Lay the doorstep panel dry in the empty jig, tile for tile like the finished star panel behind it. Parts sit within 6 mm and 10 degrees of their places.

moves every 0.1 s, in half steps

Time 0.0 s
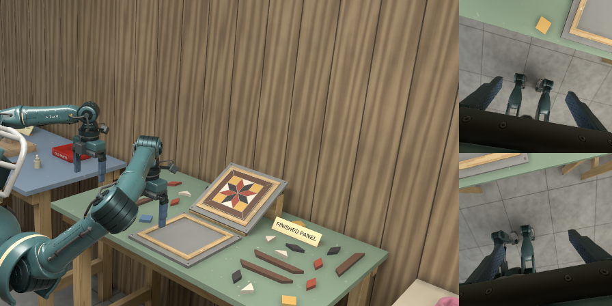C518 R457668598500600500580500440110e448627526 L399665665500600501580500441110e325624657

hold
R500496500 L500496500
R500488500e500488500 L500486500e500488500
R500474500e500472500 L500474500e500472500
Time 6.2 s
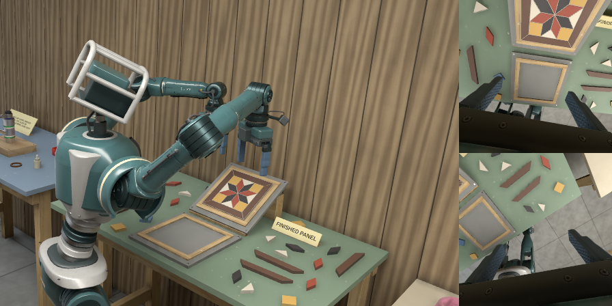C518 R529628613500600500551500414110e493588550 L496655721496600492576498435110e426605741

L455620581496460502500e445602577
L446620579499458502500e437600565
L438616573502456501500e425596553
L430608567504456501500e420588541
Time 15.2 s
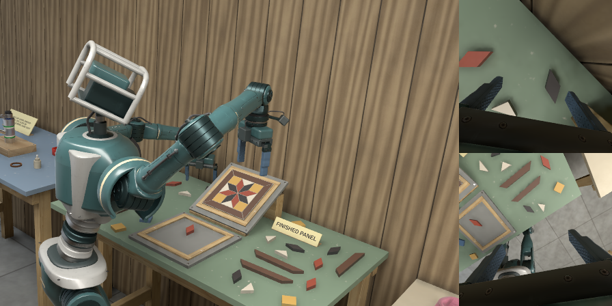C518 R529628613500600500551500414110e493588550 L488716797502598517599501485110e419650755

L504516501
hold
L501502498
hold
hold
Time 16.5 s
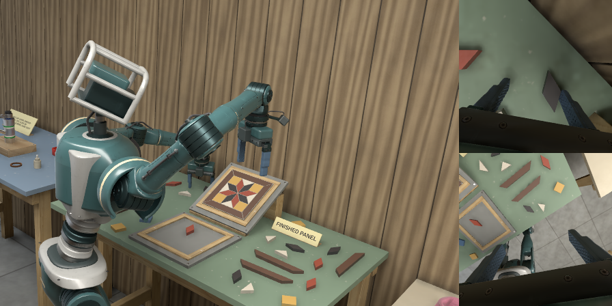C518 R529628613500600500551500414110e493588550 L488723797503598518599500484082e421654754

L499500502500500500460
L500500500500500500460
L500500500500500500460
L500500500500500500467
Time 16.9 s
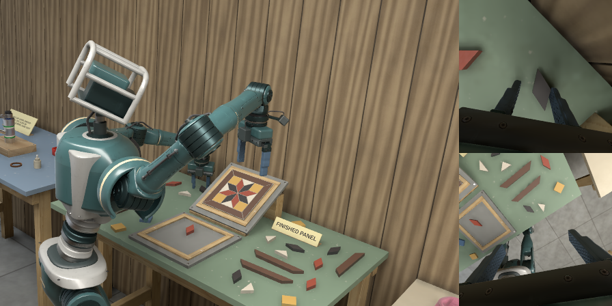C518 R529628613500600500551500414110e493588550 L488723797502598518599501484046e421654754

hold
hold
hold
hold
L500496500
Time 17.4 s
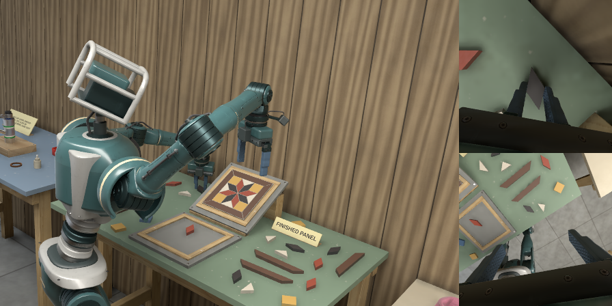C518 R529628613500600500551500414110e493588550 L488723797503598518599500484029e421654754

L500482500500500500497
L499466494500496500500
L486452469500484500500
L471446439500472500500
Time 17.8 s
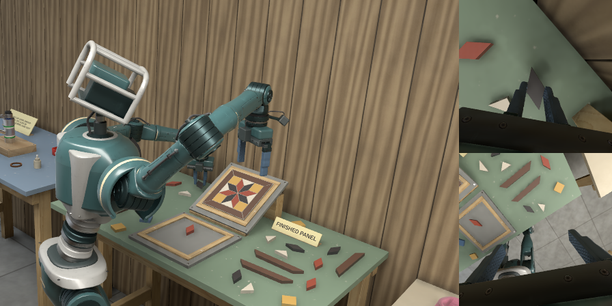C518 R529628613500600500551500414110e493588550 L486715792501598518600500492029e418651755

L456462413500460500500
L450482395498452499500
L448496388498448499500
L446500387497446500500
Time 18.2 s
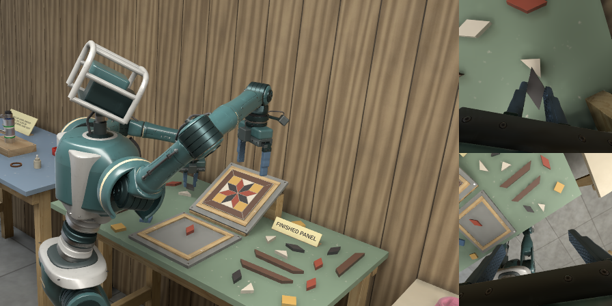C518 R529628613500600500551500414110e493588550 L476712771496598518596499526029e404647759

L447500385499446502500
L450500385499446502500
L457502383499446502500
L467502380497446500500
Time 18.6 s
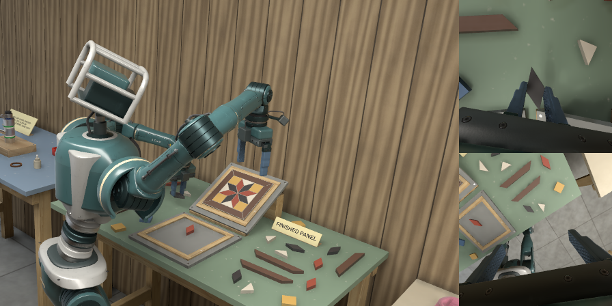C518 R529628613500600500551500414110e493588550 L466712746489598515579499562029e400649760

L482500377498448499500e532504495
L494500374499448502500
L506502375499448502500
L515502377497446500500
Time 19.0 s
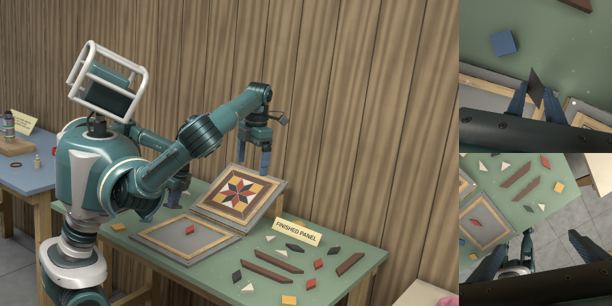C518 R529628613500600500551500414110e493588550 L465712720485598510550499587029e410651758

L519500378498446499500
L522500378500448500500
L523502379500448500500
L524502384500448500500
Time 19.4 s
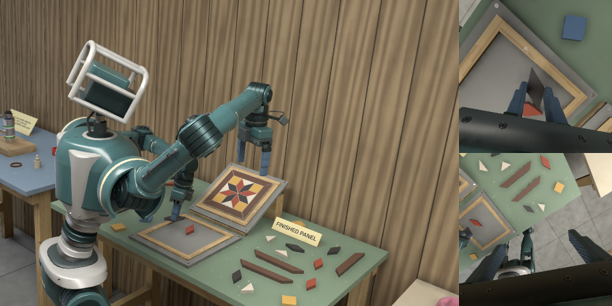C518 R529628613500600500551500414110e493588550 L470712693483598504513499599029e428656750

L520506396498454499500
L515510415498462499500
L509516449498476499500
L505520481
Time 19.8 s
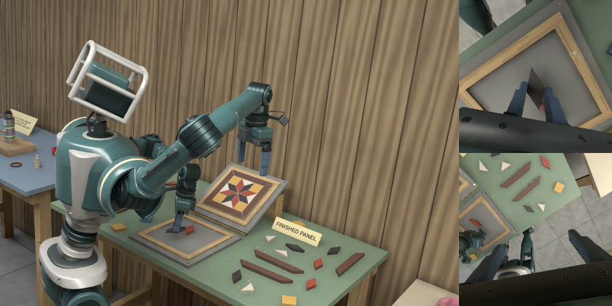C518 R529628613500600500551500414110e493588550 L473715678483599499490499599029e439661741

L501516498500498500500
L500506500
hold
hold
L500504500
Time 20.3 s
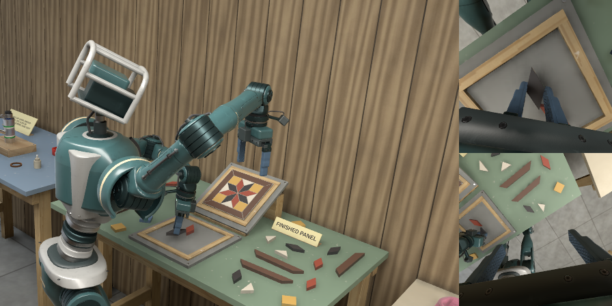C518 R529628613500600500551500414110e493588550 L473716678483599499489499599029e439662740

L498510499
L498516499
L500518500
L502514501
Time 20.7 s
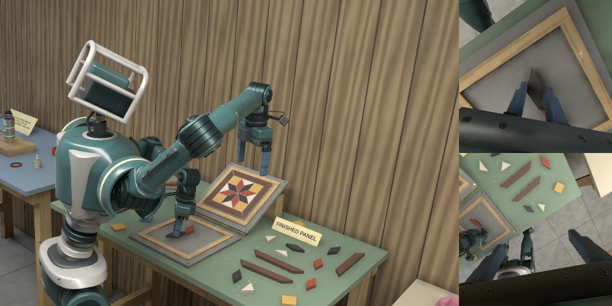C518 R529628613500600500551500414110e493588550 L473719678483599499490499599029e439663740

L500510500500500500508
hold
hold
hold
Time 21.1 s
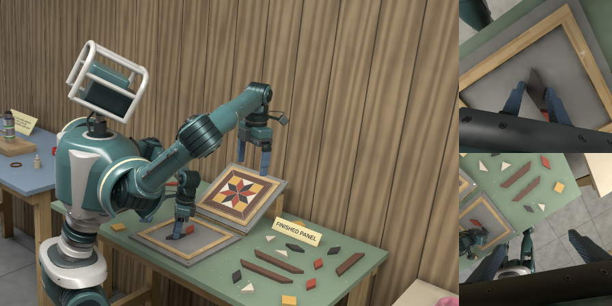C518 R529628613500600500551500414110e493588550 L473721678483599499490499599037e438664740

L502496501
L500484503
L499468512500500500515
L493462548
